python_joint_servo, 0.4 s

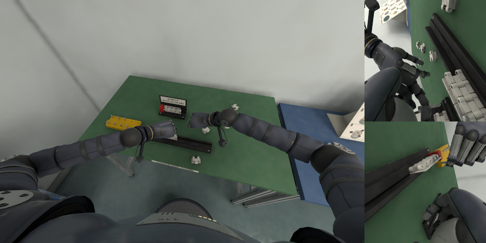R joints 54 34 -79 97 61 -37 -47, 536 -18 65, 51 6 -86, -13 99 0, 24, tips 15 19 125, 15 74 126, 6 44 75, -10 40 66, -21 39 60. L joints 28 54 -63 122 14 -31 -26, 486 118 99, 79 2 -61, -2 100 1, 0, tips 18 -37 106, 19 -52 109, 7 -44 67, -10 -42 60, -22 -40 54. Torso joints 768. Base. Head 7 54. Camera 123 8 650, 59 7 -81, 12 -99 0
right.servo_j([0.940, 0.597, -1.378, 1.694, 1.069, -0.647, -0.828])
right.gripper.move(0.024)
right.move_thumb(0.015, 0.019, 0.125)
right.move_index(0.015, 0.074, 0.126)
right.move_middle(0.006, 0.044, 0.075)
right.move_ring(-0.010, 0.040, 0.066)
right.move_little(-0.021, 0.039, 0.060)
left.servo_j([0.486, 0.936, -1.092, 2.128, 0.251, -0.538, -0.455])
left.gripper.move(0.000)
left.move_thumb(0.018, -0.037, 0.106)
left.move_index(0.019, -0.052, 0.109)
left.move_middle(0.007, -0.044, 0.067)
left.move_ring(-0.010, -0.042, 0.060)
left.move_little(-0.022, -0.040, 0.054)
torso.move(0.768)
base.move(0.000, 0.000, 0.000)
head.move(0.116, 0.936)

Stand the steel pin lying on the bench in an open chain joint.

right.servo_j([0.726, 0.415, -1.272, 1.626, 0.412, -0.557, -0.598])
left.servo_j([0.269, 0.936, -0.960, 2.075, 0.070, -0.340, -0.340])
left.move_thumb(0.019, -0.040, 0.105)
left.move_index(0.019, -0.049, 0.107)
left.move_middle(0.006, -0.044, 0.067)
left.move_ring(-0.010, -0.041, 0.060)
left.move_little(-0.022, -0.040, 0.053)
